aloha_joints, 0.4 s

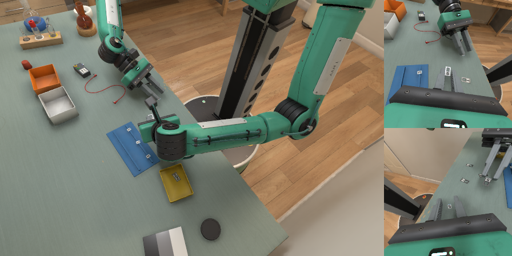R joints 43 40 -82 97 -69 49 -84, 412 -30 27, -32 78 -55, 93 38 0, 30. L joints 19 18 -26 88 78 -89 99, 501 61 46, -26 -77 -58, -95 32 0, 15. Torso joints 736. Camera 731 430 631, -43 -37 -82, -75 66 9
[0.333, 0.319, -0.461, 1.534, 1.366, -1.561, 1.731, 0.14, 0.747, 0.691, -1.423, 1.694, -1.204, 0.852, -1.458, 0.27, 0.736]

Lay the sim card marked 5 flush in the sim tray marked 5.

[0.334, 0.319, -0.461, 1.532, 1.366, -1.562, 1.730, 0.09, 0.816, 0.669, -1.456, 1.703, -1.248, 0.928, -1.427, 0.23, 0.736]
